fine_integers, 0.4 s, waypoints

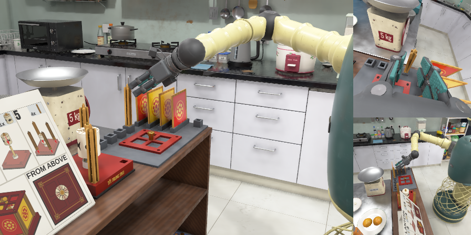R 808 -92 182, 82 -3 -57, -3 -100 0, 38. Base. Camera 209 948 468, 38 -87 -31, -91 -41 1
80832,-9237,18192,27639,-457,14523,3811,0,0,0

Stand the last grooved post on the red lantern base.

86402,-9423,14258,27641,-451,14516,3411,3,0,1
